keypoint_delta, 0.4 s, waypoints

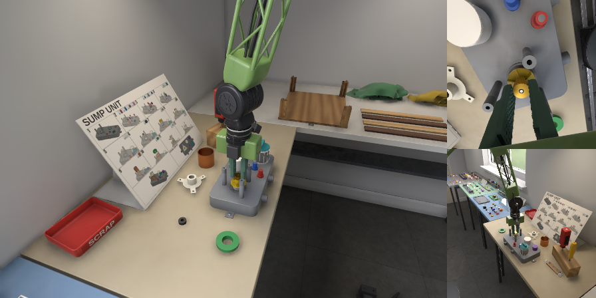R 34 470 589, 0 100 0, 91 0 -42, 21. Camera 546, -1 53 85, 100 2 0

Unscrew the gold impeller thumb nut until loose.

R500500500506500477494500524
